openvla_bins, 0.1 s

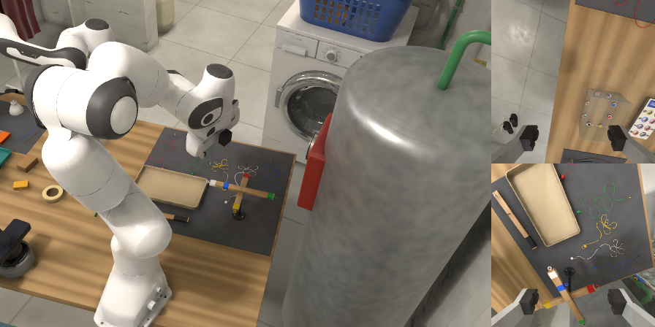R -97 -55 1425, -12 64 76, 61 -56 56, 80. L -468 -244 1701, -1 68 73, -3 73 -68, 80. Camera 1218, 7 -69 -72

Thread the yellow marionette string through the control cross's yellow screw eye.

128 128 128 128 128 128 255 128 128 128 128 128 128 255
